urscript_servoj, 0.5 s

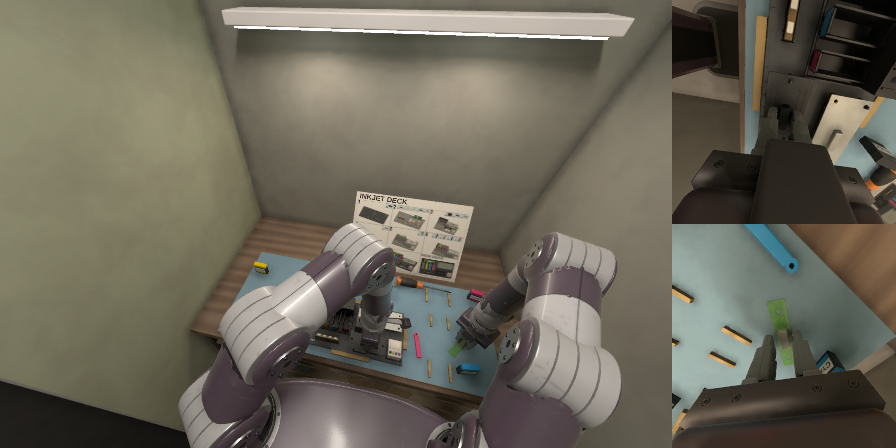R joints 23 45 25 100 0 11 -159, 387 -329 40, -1 0 -100, -71 -71 0, 26. L joints -40 37 32 99 0 11 127, 326 -32 55, 0 0 -100, 100 -4 0, 20. Torso joints 825. Base. Camera 24 12 844, 70 13 -70, 18 -98 0
servoj([0.4052, 0.7778, 0.4333, 1.7511, 0.0072, 0.1848, -2.7665]) # right
rq_move(185) # right
servoj([-0.6926, 0.6478, 0.5654, 1.7354, 0.0063, 0.1905, 2.2149]) # left
rq_move(200) # left
set_torso([0.825])
set_base([0.000, 0.000, 0.0000])

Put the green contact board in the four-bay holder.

servoj([0.4061, 0.8161, 0.4447, 1.7261, 0.0190, 0.1545, -2.7823]) # right
servoj([-0.6933, 0.6489, 0.5658, 1.7352, 0.0004, 0.1907, 2.2217]) # left
set_base([0.000, 0.000, 0.0003])
